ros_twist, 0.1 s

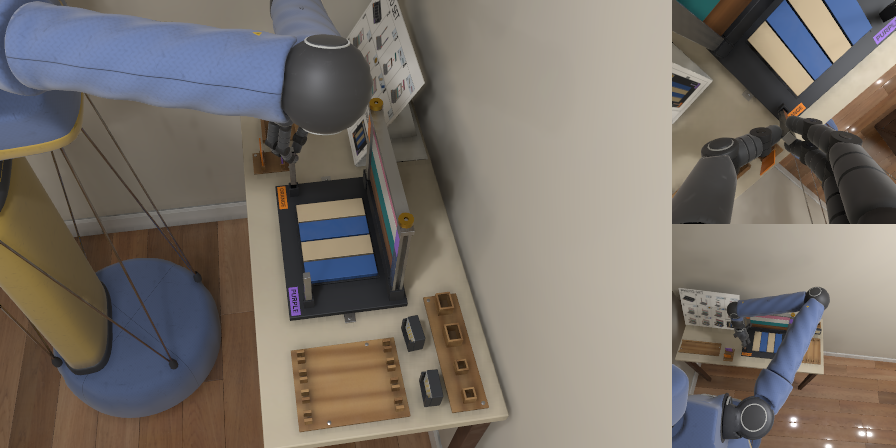R 575 -123 1027, -5 -4 -100, -78 -62 6, 3, tips 0 -14 176, 15 11 178, -15 11 178. Base. Camera 455 -1075 2066, 13 57 -81, 97 -22 0

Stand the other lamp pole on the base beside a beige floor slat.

twist: {linear: {x: 0.001, y: -0.008, z: -0.027}, angular: {x: 0.00, y: 0.00, z: 0.00}}
gripper: {position: 0.000}
thumb: {thumb_x: 0.000, thumb_y: 0.000, thumb_z: 0.000}
index: {index_x: 0.000, index_y: 0.000, index_z: 0.000}
middle: {middle_x: 0.000, middle_y: 0.000, middle_z: 0.000}
cmd_vel: {linear: {x: 0.000, y: 0.000}, angular: {z: 0.00}}
